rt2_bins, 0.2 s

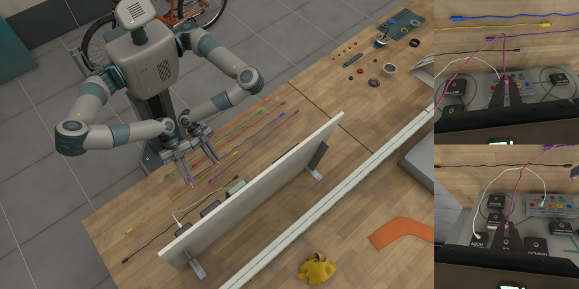R 635 -180 1170, 70 -11 -71, 16 99 0, 12. L 571 9 1023, 70 9 -71, -12 99 0, 12. Base. Camera 1098 -351 2341, -39 28 -88, 62 79 -3

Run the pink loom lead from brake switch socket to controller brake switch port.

0 146 122 141 128 128 146 255 146 110 115 129 128 117 255 128 128 128
